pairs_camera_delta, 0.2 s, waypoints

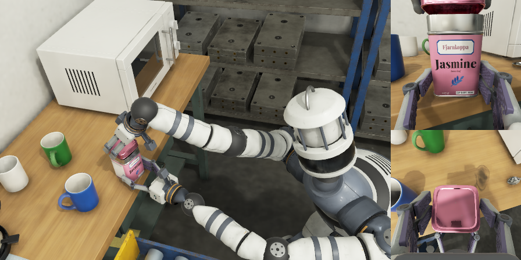R -225 39 1140, -42 38 82, 58 -58 57, 81. L -193 131 1205, -81 -38 44, 59 -58 57, 73. Camera 920, -8 -74 -67

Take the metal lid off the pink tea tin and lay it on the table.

R: position x=+0 y=-3 z=-3 rotation rx=-0.2 ry=-0.1 rz=+0.0 grip=-15 | L: position x=+0 y=+0 z=+0 rotation rx=+0.2 ry=+0.1 rz=-0.1 grip=-15
